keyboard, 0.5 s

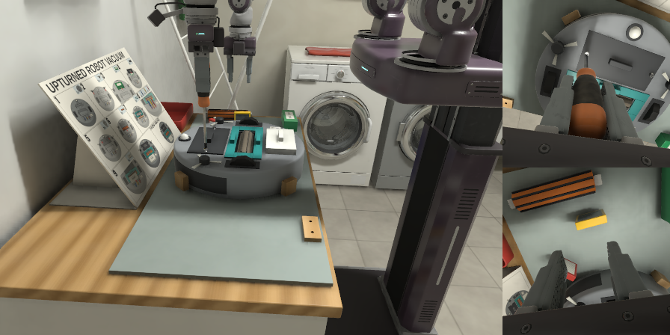R -29 265 1130, 0 100 0, 100 0 -5, 46. L -98 194 766, 0 100 0, -9 0 100, 30. Base. Camera 436, 1 46 89, 100 -3 0

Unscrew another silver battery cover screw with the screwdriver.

L> f4 q48 x9
